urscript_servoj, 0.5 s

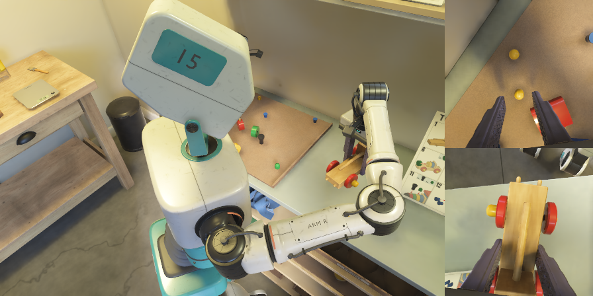R joints 100 14 -82 76 -83 102 -132, 505 -48 201, 1 0 -100, -26 97 0, 52. L joints 104 81 -112 67 -85 83 -30, 402 640 58, 0 0 -100, -26 -96 0, 44. Torso joints 315. Base. Camera -5 -581 987, 15 69 -70, 94 -32 -12
servoj([1.7445, 0.2512, -1.4373, 1.3203, -1.4557, 1.7768, -2.3087]) # right
rq_move(152) # right
servoj([1.8157, 1.4077, -1.9528, 1.1646, -1.4816, 1.4562, -0.5212]) # left
rq_move(168) # left
set_torso([0.315])
set_base([0.000, 0.000, 0.0000])

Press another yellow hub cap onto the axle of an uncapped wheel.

servoj([1.7458, 0.2510, -1.4365, 1.3203, -1.4550, 1.7781, -2.3083]) # right
rq_move(172) # right
servoj([1.7748, 1.4022, -1.9625, 1.1568, -1.4641, 1.4090, -0.5240]) # left
set_base([0.000, 0.000, -0.0003])
